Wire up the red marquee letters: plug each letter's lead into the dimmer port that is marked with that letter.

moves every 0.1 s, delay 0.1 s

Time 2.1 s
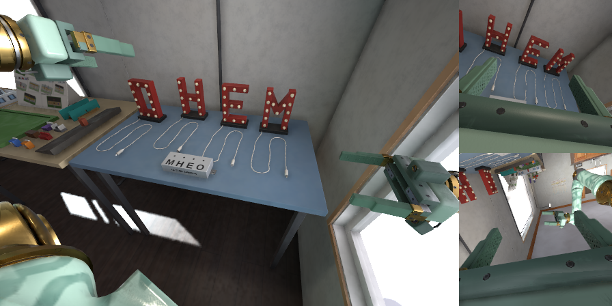C541 R557562307406509532468497405110e594599231 L440521348539529587592477467110e379563288 E530541

hold
B499503500
B497509500
L498500500 B494518500
R498499500 B492527500
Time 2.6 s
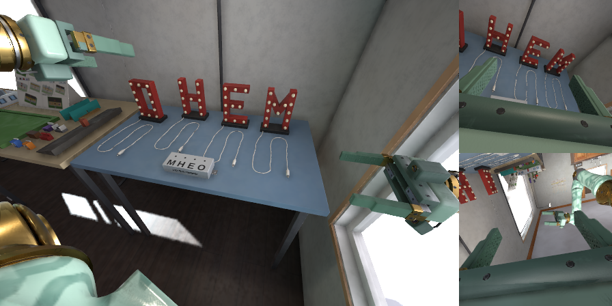C541 R557562307406509532468497405110e594599231 L440521348538529588592477467110e379563288 E530541

B490534500
B488538500
B487541500
B487541500
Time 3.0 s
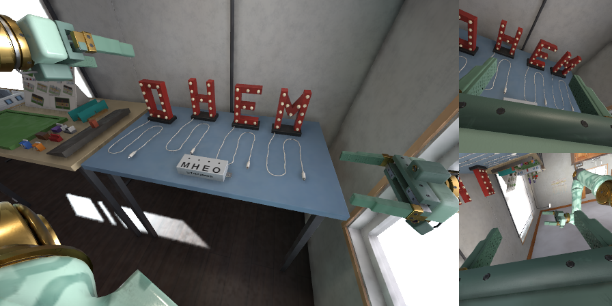C541 R557562307406509532468497405110e596599231 L440521348539529587592477467110e381563288 E530541

B487539500
B489535500
B491528501
B494520501
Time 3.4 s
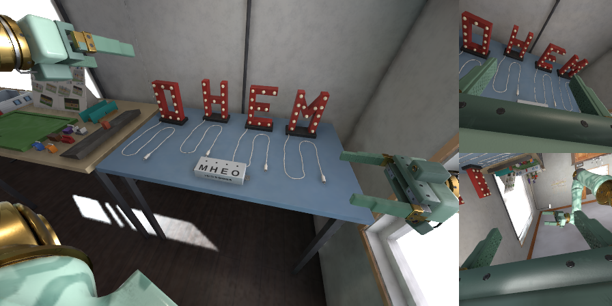C541 R558562307406509532468497405110e596599231 L440521348539529587592477467110e381563288 E530541

B496511500
hold
hold
hold
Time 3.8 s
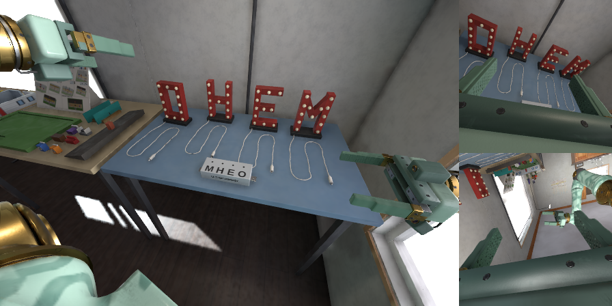C541 R557562307406509532468497405110e594599231 L440521348539529587592477467110e379563288 E530541

L500500500
hold
hold
hold
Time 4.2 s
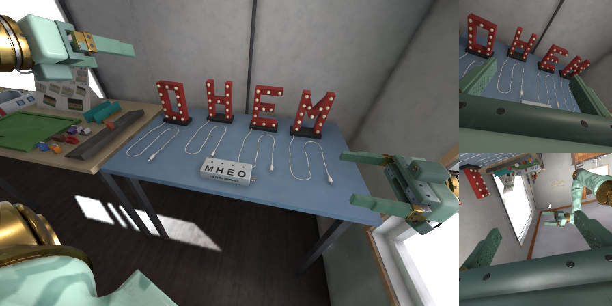C541 R557562307406509532468497405110e594599231 L440521348539529587592477467110e379563288 E530541

hold
R500500500 L499497499
Re499497497 L499495499e501497501
Re498494495 L500492499e501495501
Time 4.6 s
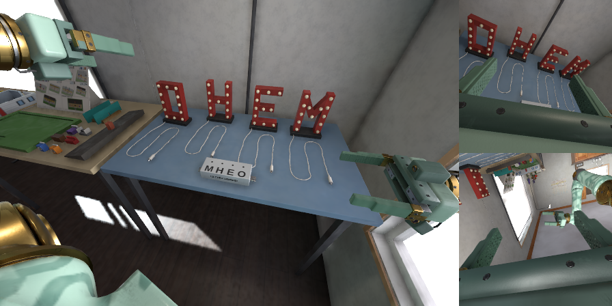C541 R558562307406509532468497405110e594599231 L440520348539529587592477467110e379563288 E530541

R500501499e497492494 L500490499e500492500
Re497491494 L500489499e500490500
Re497489494 L499487499e500488499
Re497487493 L499485499e499486499
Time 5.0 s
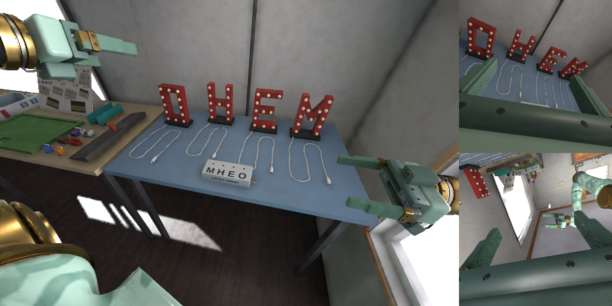C541 R559567308406509532468497405110e594600231 L441521349539529587592477467110e380564291 E530541

Re497486492 L500483499e499484499
Re497484492 L500482499e499482499
Re496483492 L500480500e499481498
Re496482493 L500479500e499479498
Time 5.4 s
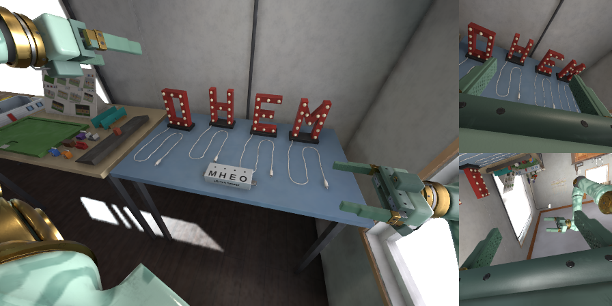C541 R560575311406509532468497405110e594602230 L442521352539529587592477467110e381564293 E530541

Re496481493 L500479499e499479498
Re496480493 L500478499e499479498
Re496479494 L500478500e499478498
Re496479495 L500478500e499478498
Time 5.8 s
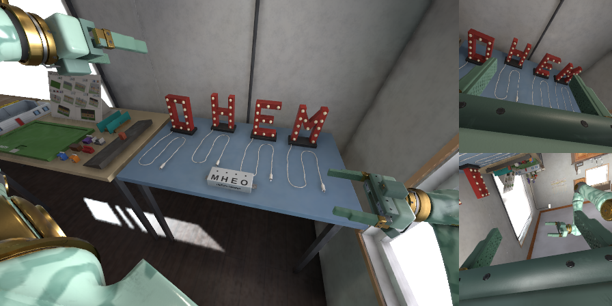C541 R562584314406509532468497405110e594603230 L444521355539529587592477467110e382564295 E530541

Re496480495 L500477500e499478498
Re497480496 L500478499e499478499
Re497480497 L500479499e499479499
Re497480498 L500480500e499480499
